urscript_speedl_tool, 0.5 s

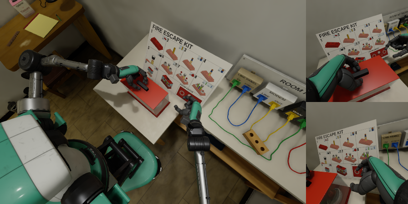R 50 618 209, -55 61 57, 71 -1 70, 27, tips 15 18 124, 15 76 126, 6 44 74, -10 40 66, -21 39 59. L -133 583 296, 31 91 -28, -68 1 -73, 26, tips 15 -26 124, 23 -68 125, 6 -68 125, -10 -41 63, -22 -40 56. Base. Camera 754, -12 94 33, 99 13 0

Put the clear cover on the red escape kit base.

speedl(in_tool([0.001, -0.001, -0.023, 0.00, 0.00, 0.00]), a=5) # right
rq_move(172) # right
set_thumb([0.000, -0.007, 0.000]) # right
set_index([-0.002, 0.007, 0.000]) # right
set_middle([0.000, 0.000, 0.000]) # right
set_ring([0.000, 0.000, 0.000]) # right
set_little([0.000, 0.000, 0.000]) # right
speedl(in_tool([0.000, -0.001, -0.023, 0.00, 0.00, 0.00]), a=5) # left
rq_move(147) # left
set_thumb([0.000, 0.019, 0.000]) # left
set_index([0.000, -0.018, 0.000]) # left
set_middle([0.000, -0.018, 0.000]) # left
set_ring([0.000, 0.000, 0.004]) # left
set_little([0.001, 0.004, 0.004]) # left
set_base([0.000, 0.000, 0.000])
